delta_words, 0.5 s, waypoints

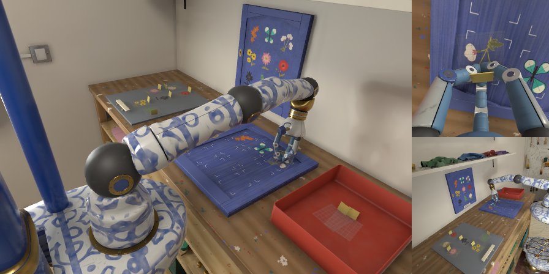R 298 562 774, -17 96 -21, -31 15 94, 0, tips 0 -5 145, 6 2 146, -6 6 145. Base. Camera 593, 2 53 85, 100 -3 0

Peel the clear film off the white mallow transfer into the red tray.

R left 6 up 20 near 4 tipaway 6 cw 9 tipright 6 open 7t500512493i478491486m517489488 B500500500
